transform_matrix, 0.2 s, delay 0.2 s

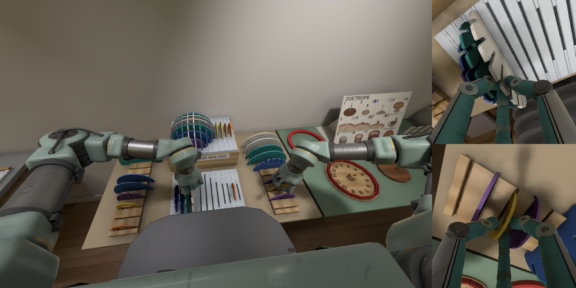R 358 -341 68, 0 0 -100, 100 0 0, 18, tips 0 -18 146, 15 9 147, -15 9 146. L 371 62 117, -1 0 -100, 1 -100 0, 0, tips 0 9 145, 5 -6 144, -5 -6 144. Base. Camera 103 -11 687, 65 -7 -75, -11 -99 0
right matrix: 0.001 1.000 0.001 0.358 1.000 -0.001 -0.003 -0.341 -0.003 0.001 -1.000 0.068; gripper: 0.018; thumb: 0.000 -0.018 0.146; index: 0.015 0.009 0.147; middle: -0.015 0.009 0.146
left matrix: 1.000 0.006 -0.012 0.371 0.006 -1.000 0.005 0.062 -0.012 -0.005 -1.000 0.117; gripper: 0.000; thumb: 0.000 0.009 0.145; index: 0.005 -0.006 0.144; middle: -0.005 -0.006 0.144
base: 0.000 0.000 0.000

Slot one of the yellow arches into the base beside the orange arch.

right matrix: 0.003 1.000 0.003 0.359 1.000 -0.003 -0.003 -0.341 -0.003 0.003 -1.000 0.068; gripper: 0.011; thumb: 0.000 -0.014 0.146; index: 0.011 0.006 0.147; middle: -0.011 0.006 0.146
left matrix: 1.000 0.007 -0.006 0.371 0.007 -1.000 0.004 0.062 -0.006 -0.004 -1.000 0.116; gripper: 0.021; thumb: 0.000 -0.008 0.135; index: -0.013 0.006 0.129; middle: 0.013 0.006 0.129
